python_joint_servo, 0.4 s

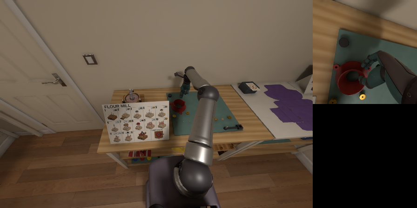R joints 24 73 34 35 -32 82 21, 668 -128 83, -60 29 -74, 67 -32 -67, 27, tips 15 26 124, 23 68 125, 7 68 125, -10 40 66, -21 39 59. Torso joints 727. Base. Camera 21 147 759, 65 -5 -76, -8 -100 0
arm.servo_j([0.419, 1.282, 0.596, 0.612, -0.553, 1.423, 0.358])
arm.gripper.move(0.027)
arm.move_thumb(0.015, 0.026, 0.124)
arm.move_index(0.023, 0.068, 0.125)
arm.move_middle(0.007, 0.068, 0.125)
arm.move_ring(-0.010, 0.040, 0.066)
arm.move_little(-0.021, 0.039, 0.059)
torso.move(0.727)
base.move(0.000, 0.000, 0.000)

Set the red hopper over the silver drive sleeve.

arm.servo_j([0.440, 1.280, 0.585, 0.707, -0.554, 1.340, 0.383])
arm.move_index(0.024, 0.068, 0.125)
